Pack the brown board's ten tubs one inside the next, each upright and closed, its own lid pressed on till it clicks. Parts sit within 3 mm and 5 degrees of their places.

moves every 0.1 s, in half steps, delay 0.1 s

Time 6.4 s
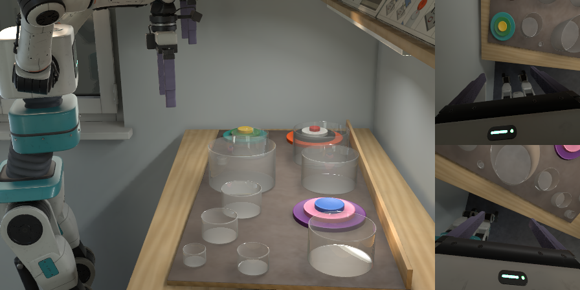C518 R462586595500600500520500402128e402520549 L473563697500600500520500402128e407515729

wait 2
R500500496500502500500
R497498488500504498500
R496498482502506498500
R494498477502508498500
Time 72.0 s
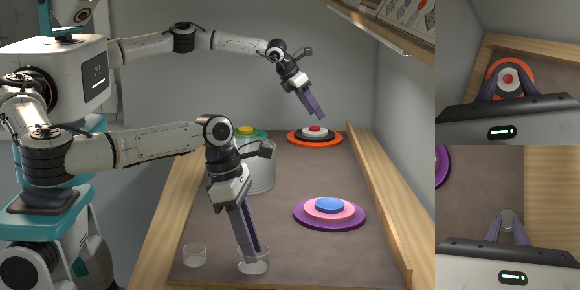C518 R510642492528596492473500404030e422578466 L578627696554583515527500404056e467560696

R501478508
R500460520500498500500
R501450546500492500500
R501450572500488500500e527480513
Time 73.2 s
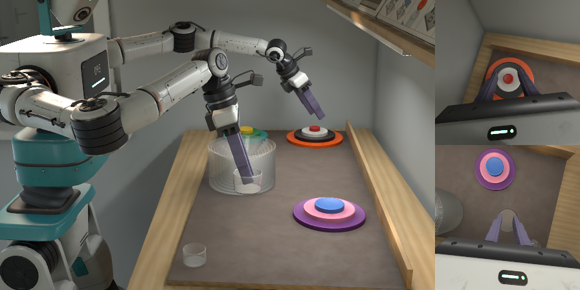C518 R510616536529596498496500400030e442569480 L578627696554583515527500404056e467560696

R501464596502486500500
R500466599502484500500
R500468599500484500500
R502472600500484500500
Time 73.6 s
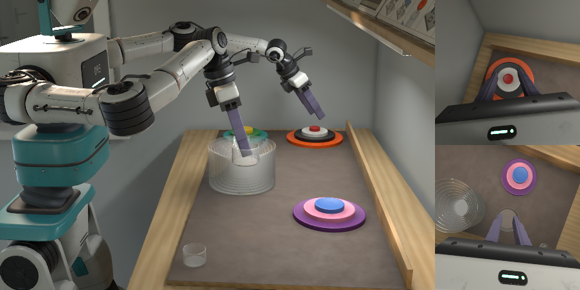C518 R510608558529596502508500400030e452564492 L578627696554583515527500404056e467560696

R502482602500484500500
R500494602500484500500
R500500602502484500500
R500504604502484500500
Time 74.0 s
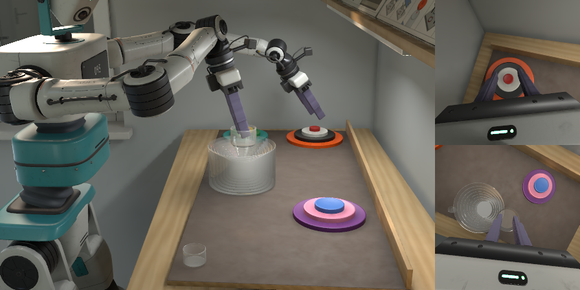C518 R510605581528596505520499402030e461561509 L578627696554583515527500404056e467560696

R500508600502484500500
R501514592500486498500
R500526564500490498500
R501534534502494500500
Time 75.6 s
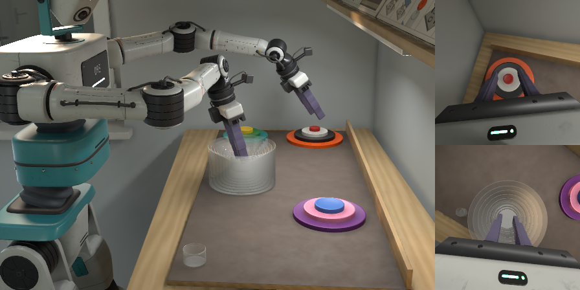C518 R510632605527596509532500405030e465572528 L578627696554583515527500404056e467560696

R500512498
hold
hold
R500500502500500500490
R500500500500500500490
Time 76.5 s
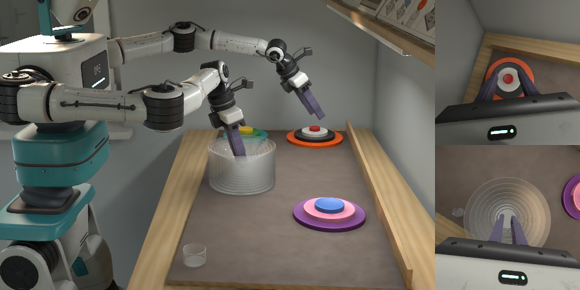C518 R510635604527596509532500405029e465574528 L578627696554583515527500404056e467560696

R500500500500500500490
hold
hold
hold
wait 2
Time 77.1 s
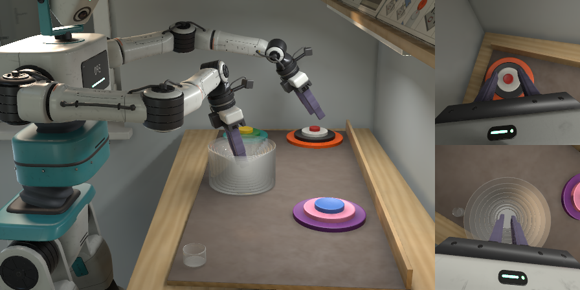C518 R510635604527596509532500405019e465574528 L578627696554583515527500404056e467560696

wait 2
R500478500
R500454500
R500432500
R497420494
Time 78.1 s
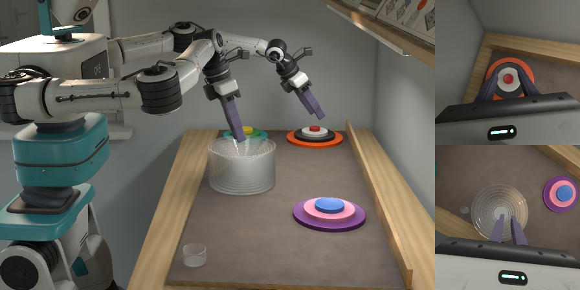C518 R508613595530595508527500404019e464563522 L578627696554583515527499404056e467560696

R474488402500516498500
R472492402500516498500
R472496402500518498500
R472502402498518496500
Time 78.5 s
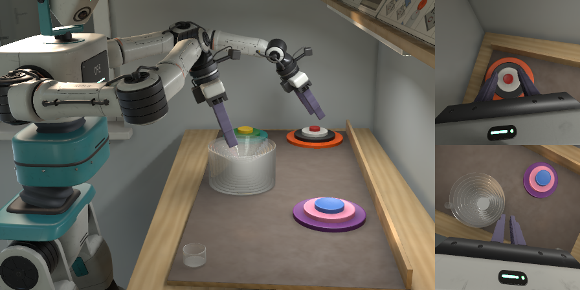C518 R502611574533594505515500401007e458562503 L578627696554583515527499404056e467560696

R472508402498516496500
R472512402500516498500
R474514402500516498500
R474516402500516498500
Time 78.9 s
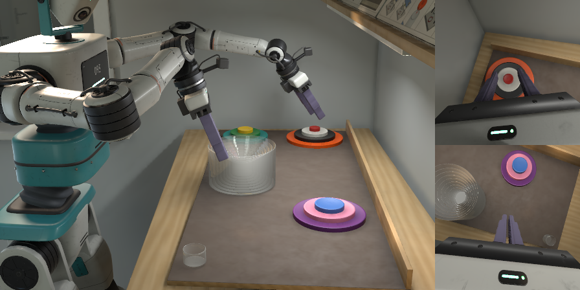C518 R496612552536593500502500400007e447564485 L578627696554583515527499404056e467560696

R472518404498518498500
R472520404498518498500
R474522404500516498500
R472524404500516496500
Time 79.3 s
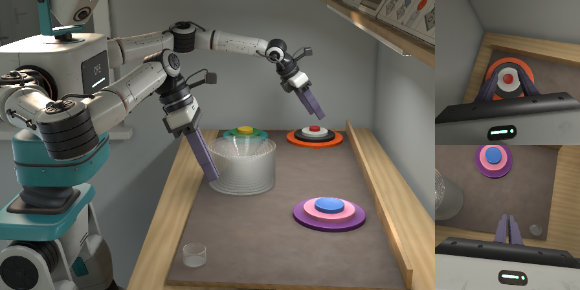C518 R490616530538592495489499401007e431568471 L578627696554583515527499404056e467560696

R473524406500516496500
R475526406500516498500
R475528410500516498500
R476532420498514498500
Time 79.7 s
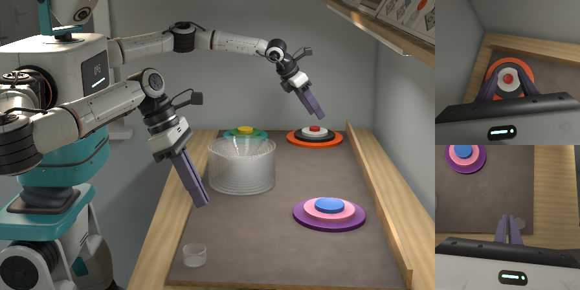C518 R484622509540591491477500403007e410570461 L578627696554583515527499404056e467560696

R483538445498510498500
R491540471
R497524488500502500500
L500500500
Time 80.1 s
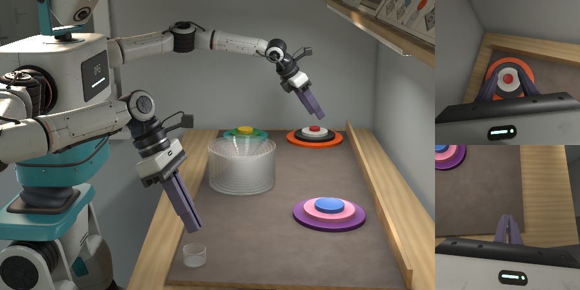C518 R481630499540591488471500404007e397571458 L578627696554583515527499404056e467560696

hold
R500500502
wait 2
R502528500
R502552500
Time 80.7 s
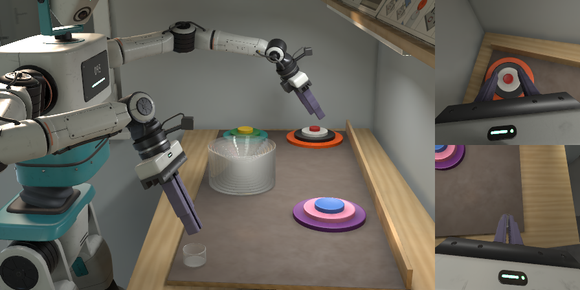C518 R481630499540591488471500404007e397571458 L577627696554583515527500404056e467560696

R500550500
R500534500500500500514
R500518500
hold
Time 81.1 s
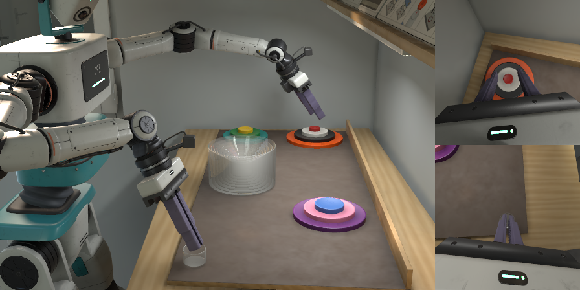C518 R481640499540591488471500404007e397573458 L577627696554583515527500404056e467560696

hold
R500496502
R503480508
R506460520500496500500
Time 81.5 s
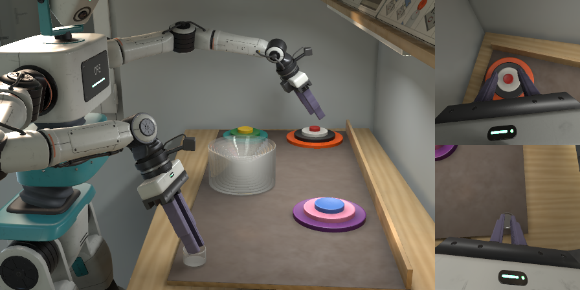C518 R481640499540591488471500404017e397573458 L577627696554583515527500404056e467560696

R512450543500492500500
R519450568500488500500
R524452582500486500500
R527454586500486500500e585488524
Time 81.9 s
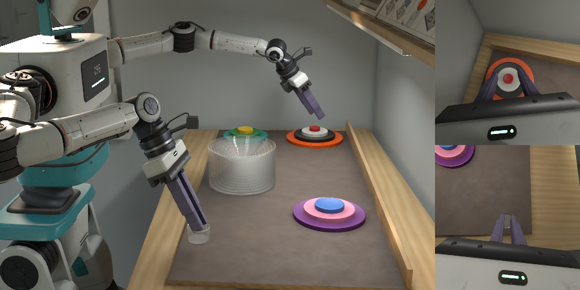C518 R484631508541591490476500403017e405573460 L577627696554583515527500404056e467560696

R525456588500486500500e585484530
R525456590500486500500
R525458590500484500500
R527460590500484500500
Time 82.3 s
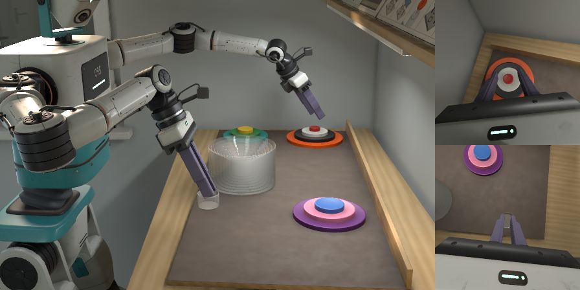C518 R489620528542591494487500401017e425570467 L578627696554583515527500404056e467561696

R527462590500484500500
R525462592502484500500
R525462592502484498500
R527466594500484498500
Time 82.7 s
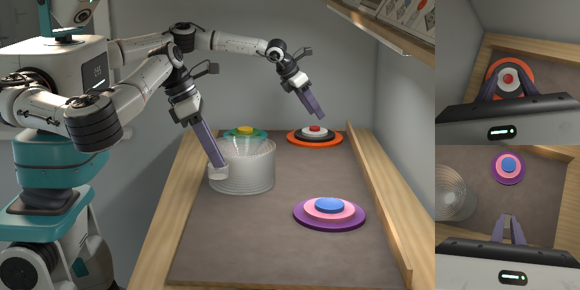C518 R495612548542591499499500400017e442566479 L578627696554583515527500404056e467561696

R527468594500484500500
R527474594500484500500
R528482596502484498500
R528492596502482498500
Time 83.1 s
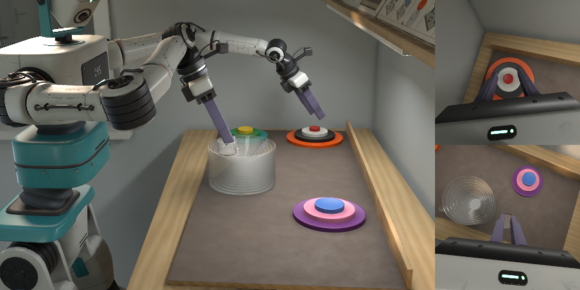C518 R501605569542591504511499401017e454562496 L578627696554583515527500404056e467561696

R528500598502482500500
R528504598502484500500
R527508594500484498500
R525512586500484498500
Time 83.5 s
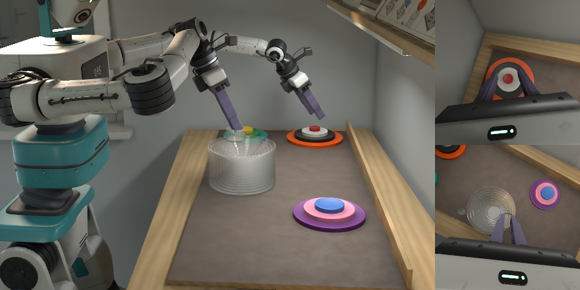C518 R507604591540591510524500403017e462560513 L578627696554583515527500404056e467561696

R516526561502490498500
R509536531502494498500
R505526512
hold
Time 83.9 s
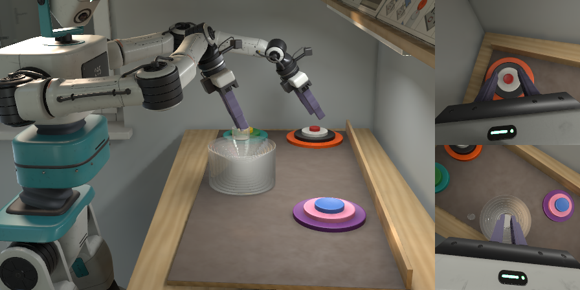C518 R511609604540591513532499405017e464562524 L577627696554583515527500404056e467561696

hold
hold
R500530498
R500560498
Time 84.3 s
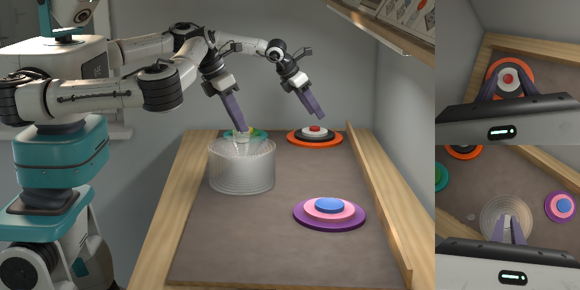C518 R511611605540590514532500405017e464563524 L577627696554583515527500404056e467561696

R500568500
R500560500
R500552500
R500544500
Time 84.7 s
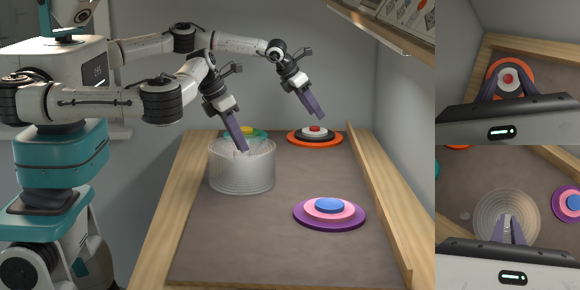C518 R511625605540591513532500405017e465569523 L577627696554583515527500404056e467561696

R500534500
R498524498
R500512500
hold
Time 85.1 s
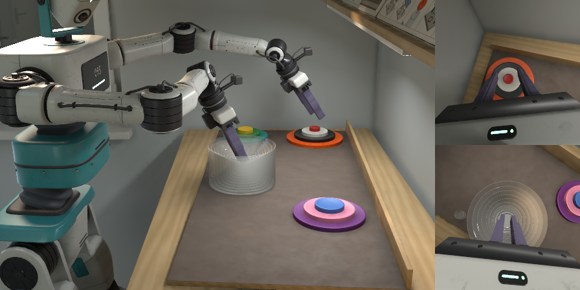C518 R511632605540591513532500405017e465573523 L577627696554583515527500404056e467561696

R500500500
hold
hold
R500500500500500500492
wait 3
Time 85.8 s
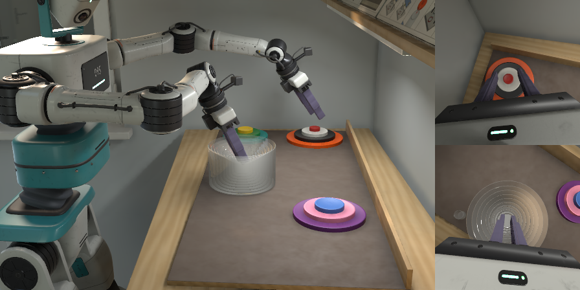C518 R511632605540591513532500405014e464574523 L577627696554583515527500404056e467561696

hold
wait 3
R500478500500500500503 L500528502
R500452500500500500503 L500554504
R500428496500502502503 L500552502
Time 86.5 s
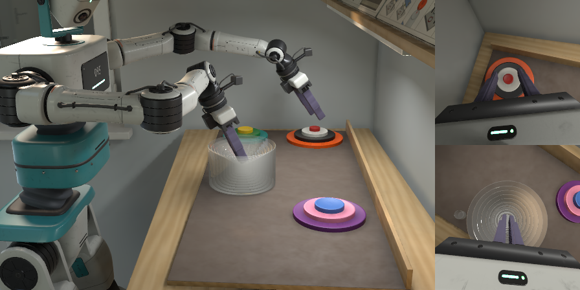C518 R511631605540591513532500405008e465573523 L578629696554583515527500404056e467562696

R493418487500502502503 L502534500500500500473
R476430456500506502497 L500518500
R461454426498512504500
R455472410499514506500
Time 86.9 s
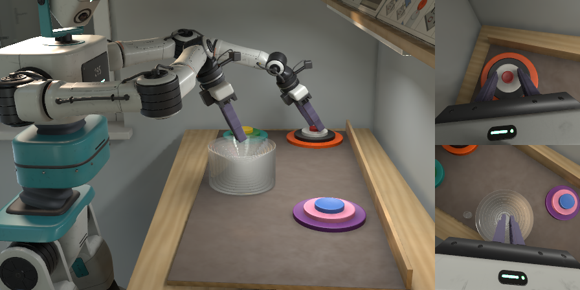C518 R508615600540591513530500405011e464564519 L578638696554583515527500404056e468566695

R451484406499516508500e474498424
R450488404499516508500e471504427
R450492402499516508500
R448496403499516508500
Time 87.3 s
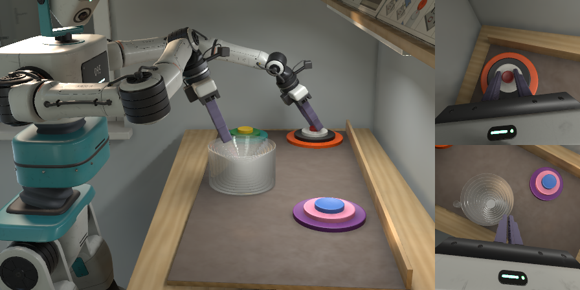C518 R498609580537593508519501402005e458563503 L578637696554583515527500404035e468565695

R448498405499516508500 L500500500502500500491
R448500405497516508500
R448502403497516510500 L498496498
R448506403499516510500 L491482495500498500500
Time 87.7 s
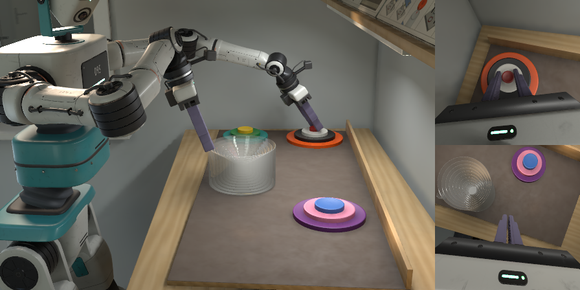C518 R487608559533594504507501400005e447563486 L578638696554583515527500404035e468565695

R448508405499516508500 L481466488500496500500
R451510406499516508500 L457464472500492500500
R453512412499514508500 L433474456498488500500e469450533
R463510429499510506500 L420482448498486500500e469458531
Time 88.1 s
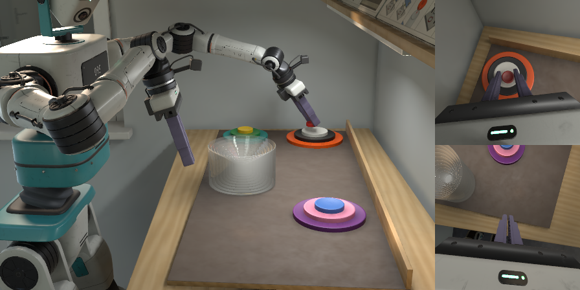C518 R476610538528596500495501400005e431566471 L573632693554583517530500405035e465560699

R473508450498508504500 L416488446500486502500e474478527
R485504473 L416492446500484502500e480492522
L416494446498484502500
L416494444498484502500
